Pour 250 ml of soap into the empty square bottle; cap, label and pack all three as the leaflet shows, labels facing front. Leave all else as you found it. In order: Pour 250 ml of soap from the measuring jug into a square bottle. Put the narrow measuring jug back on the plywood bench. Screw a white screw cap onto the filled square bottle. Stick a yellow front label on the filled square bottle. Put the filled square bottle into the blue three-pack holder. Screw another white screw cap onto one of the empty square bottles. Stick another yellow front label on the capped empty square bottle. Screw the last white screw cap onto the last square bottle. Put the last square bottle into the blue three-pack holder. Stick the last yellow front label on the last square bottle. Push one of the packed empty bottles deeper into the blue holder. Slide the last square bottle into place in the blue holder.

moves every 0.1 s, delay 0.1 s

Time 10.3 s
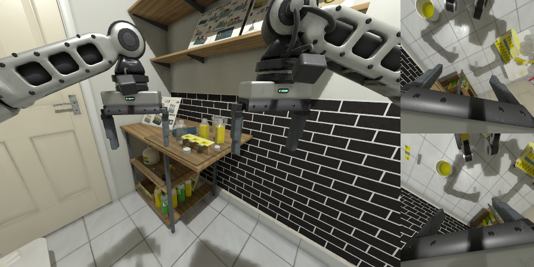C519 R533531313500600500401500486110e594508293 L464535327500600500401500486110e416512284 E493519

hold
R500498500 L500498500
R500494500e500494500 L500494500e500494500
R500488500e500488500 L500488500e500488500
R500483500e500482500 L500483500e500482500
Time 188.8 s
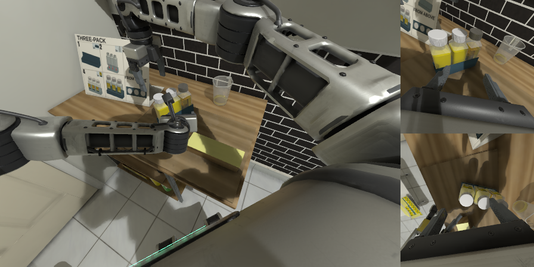C552 R458568363500600500547500588098e519519324 L482592346493548587600501507077e420542278 E476552

hold
R500500500
hold
hold
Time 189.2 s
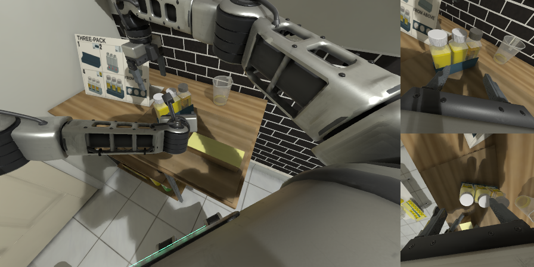C552 R458568363501600500550500587098e517519323 L482592346493548587600501507077e420542278 E476552

hold
hold
hold
hold
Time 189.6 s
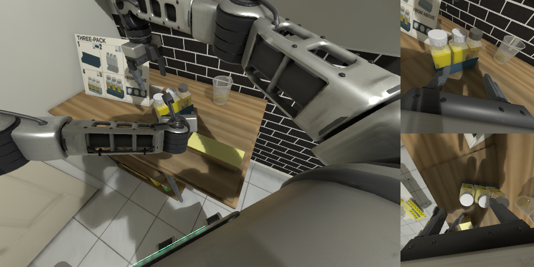C552 R458568363501600500550500587098e517519323 L482592346493548587600501507077e420542278 E476552

hold
hold
hold
hold
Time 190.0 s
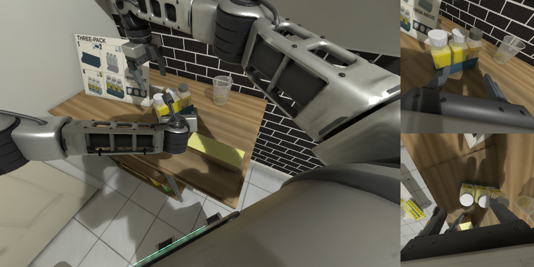C552 R458568363501600500549500587098e517519323 L482592346493548587600501507077e420542278 E476552

hold
hold
hold
hold
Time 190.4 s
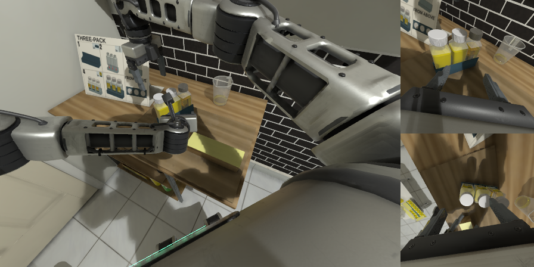C552 R458568363501600500549500587098e517519323 L482592346493548587600501507077e420542278 E476552

done
